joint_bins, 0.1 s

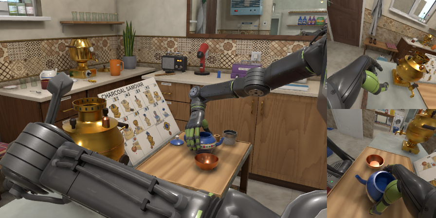R joints 51 38 -34 23 87 -101 -92, 437 -405 810, -40 13 -91, 27 96 2, 96, tips 15 -19 119, 21 112 121, 4 112 122, -13 113 118, -28 103 103. L joints 44 56 -35 79 105 -48 20, 592 295 1035, 7 -81 -58, -100 -9 0, 24, tips 15 -20 124, 15 -74 125, 7 -44 74, -10 -40 66, -22 -39 59. Torso joints 462. Base. Camera 250 688 1279, 30 -91 -28, -95 -32 0

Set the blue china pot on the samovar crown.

128 128 128 128 128 128 128 255 128 128 128 128 128 128 128 127 128 128 128 128 128 126 129 128 128 128 128 128 128 128 65 128 128 128 128 128 128 128 128 128 128 128 128 128 128 128 128 128 128 128
